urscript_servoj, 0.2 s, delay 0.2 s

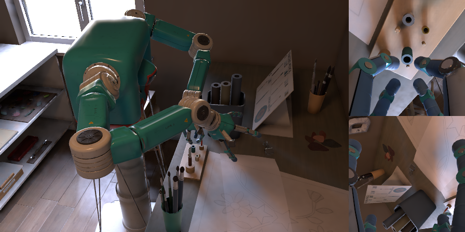R joints 31 92 -28 127 80 -45 -109, 458 -326 371, 61 36 -70, -78 43 -46, 126, tips 0 -73 123, 72 0 123, 0 73 123, -72 0 123. L joints 72 14 -96 96 -113 71 -12, 311 -4 87, 2 1 -100, -41 -91 -1, 29, tips 0 21 123, 21 0 123, 0 -21 123, -21 0 123. Torso joints 543. Base. Camera 352 -1132 1031, -9 81 -59, 100 8 -4
servoj([0.5468, 1.6071, -0.4927, 2.2202, 1.3880, -0.7865, -1.9059]) # right
rq_move(0) # right
set_thumb([0.000, -0.073, 0.123]) # right
set_index([0.072, 0.000, 0.123]) # right
set_middle([0.000, 0.073, 0.123]) # right
set_ring([-0.072, 0.000, 0.123]) # right
servoj([1.2653, 0.2437, -1.6722, 1.6837, -1.9670, 1.2418, -0.2137]) # left
rq_move(196) # left
set_thumb([0.000, 0.021, 0.123]) # left
set_index([0.021, 0.000, 0.123]) # left
set_middle([0.000, -0.021, 0.123]) # left
set_ring([-0.021, 0.000, 0.123]) # left
set_torso([0.543])
set_base([0.000, 0.000, 0.0000])

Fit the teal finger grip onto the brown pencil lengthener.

set_middle([0.000, 0.073, 0.124]) # right
servoj([1.2086, 0.2100, -1.7168, 1.6003, -2.0123, 1.1905, -0.2402]) # left
set_thumb([0.000, 0.022, 0.123]) # left
set_base([0.000, 0.000, -0.0001])
